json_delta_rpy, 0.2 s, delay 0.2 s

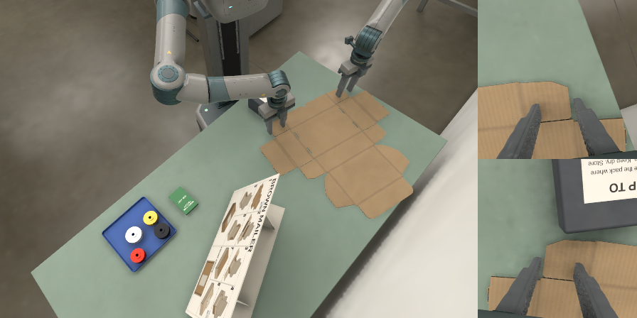R 570 -106 26, -1 6 -100, -4 100 6, 50. L 556 240 26, 0 -6 -100, -4 100 -6, 50. Base. Camera 1101 -507 1000, -43 18 -88, 47 88 -5

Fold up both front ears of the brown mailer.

{"right": {"rotation": {"roll": -0.1, "pitch": 0.2, "yaw": 0.0}}, "left": {"position": {"x": 0.3, "y": 0.2, "z": -0.4}, "rotation": {"roll": 0.0, "pitch": 0.2, "yaw": 0.0}}}
